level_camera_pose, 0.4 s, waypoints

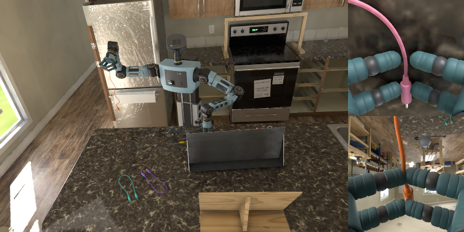R -543 662 1697, -15 58 -80, 98 0 -18, 0, tips 19 -4 108, 19 5 108, -19 4 105, -19 -6 105. L 150 1155 1512, -3 100 0, 4 0 100, 8, tips 19 11 108, 19 -13 108, -19 -12 107, -19 12 107. Base. Camera 1146, -5 54 84, 100 8 0
R364665674485558420598500482000t500500500i500500500m500500500r500500500 L538789628497600500504500600008t500500500i500500500m500500500r500500500 B500500500

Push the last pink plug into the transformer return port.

R364665674485558420598500482001t500512490i500481482m500487488r500514488 L538790628497600501504499600001t500493501i500507501m500497502r500503502
